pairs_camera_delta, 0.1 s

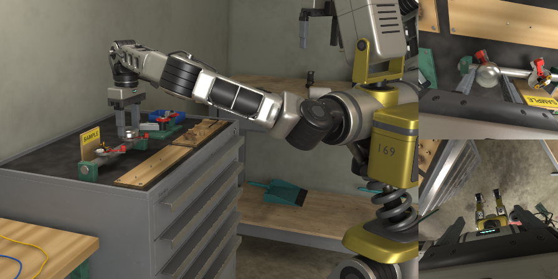R 307 -271 1395, -1 95 30, 82 -16 55, 110. L -220 -29 1362, 0 95 30, -44 27 -86, 55. Base. Camera 453, 1 -95 -30

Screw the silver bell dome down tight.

R: position x=+0 y=+0 z=+0 | L: position x=-2 y=+0 z=+0 rotation rx=+0.2 ry=+10.4 rz=+3.2 grip=+12 | base forward=+0 left=+0 turn_left=+0.0
